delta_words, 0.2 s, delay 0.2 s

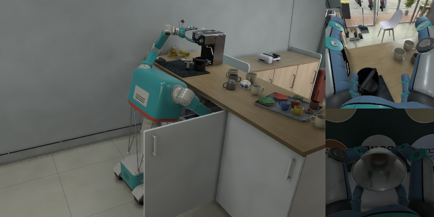R 637 1094 1983, 0 100 0, 28 0 96, 53, tips 0 -35 122, 34 0 123, 0 32 122, -33 0 123. L 262 447 2339, 99 14 9, 16 -75 -64, 126, tips 0 73 123, 73 0 123, 0 -73 123, -73 0 123. Base. Camera 1618, 1 43 90, 100 -3 0

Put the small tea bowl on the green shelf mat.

R down 3 tipaway 0 close 15t500514496i480499494m500481494r520499493 B500500500
